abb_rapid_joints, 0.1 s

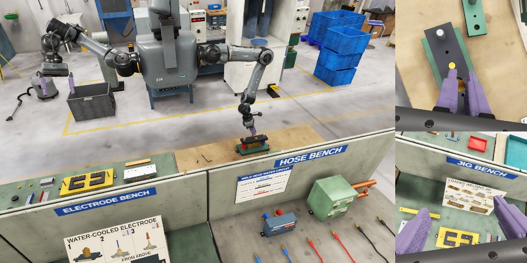R joints 60 135 -31 127 -64 31 -92, 301 -520 1602, 59 -1 -81, 34 -90 26, 94. L joints 24 88 -108 111 9 -45 -35, 139 548 1017, 21 37 -90, 87 -49 0, 15. Torso joints 748. Base. Camera 1314 -128 2072, -77 17 -62, 24 97 -3
T_ROB_R: MoveAbsJ [60.0,135.3,-30.5,127.4,-63.7,31.4,-92.2], vmax, fine, tool0;
T_ROB_R: g_MoveTo 94.0;
T_ROB_L: MoveAbsJ [23.5,87.6,-107.6,110.8,9.0,-44.8,-34.8], vmax, fine, tool0;
T_ROB_L: g_MoveTo 15.4;
Set_torso [748.2];
Set_base [0.0,0.0,0.0];

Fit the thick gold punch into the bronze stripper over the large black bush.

T_ROB_L: MoveAbsJ [23.3,86.9,-107.6,110.1,9.2,-44.7,-34.7], vmax, fine, tool0;
T_ROB_L: g_MoveTo 1.3;
Set_base [-0.1,-0.1,0.0];
